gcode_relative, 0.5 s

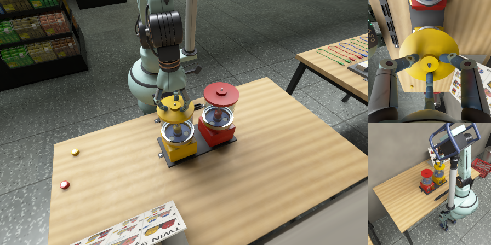R 356 -48 287, 0 2 -100, 86 -51 0, 49, tips 0 -33 146, 28 16 147, -28 16 147. Base. Camera 793 -185 718, -61 24 -76, 39 92 -3

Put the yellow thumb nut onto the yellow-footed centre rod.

G91 G1 X-6.0 Y-18.8 Z33.9 A0.0 B0.0 C0.0 S49.5
